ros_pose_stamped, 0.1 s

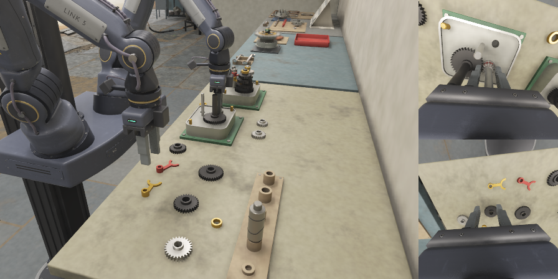R 381 -238 982, 0 1 -100, 0 100 1, 37. L 420 186 921, -1 0 -100, -15 99 0, 33. Base. Camera 679 -784 1358, -25 84 -49, 96 29 0
right_pose: {position: {x: 0.3809, y: -0.2384, z: 0.9818}, orientation: {x: 0.002, y: 1.000, z: 0.003, w: 0.002}}
right_gripper: {position: 0.0370}
left_pose: {position: {x: 0.4205, y: 0.1860, z: 0.9205}, orientation: {x: 0.075, y: -0.997, z: -0.001, w: 0.003}}
left_gripper: {position: 0.0328}
base: {forward: 0.0000, left: 0.0000, turn_left: 0.000}

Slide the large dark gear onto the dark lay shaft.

right_pose: {position: {x: 0.3907, y: -0.2235, z: 0.9835}, orientation: {x: 0.002, y: 1.000, z: 0.003, w: 0.002}}
right_gripper: {position: 0.0400}
left_pose: {position: {x: 0.4204, y: 0.1861, z: 0.9474}, orientation: {x: 0.075, y: -0.997, z: -0.001, w: 0.002}}
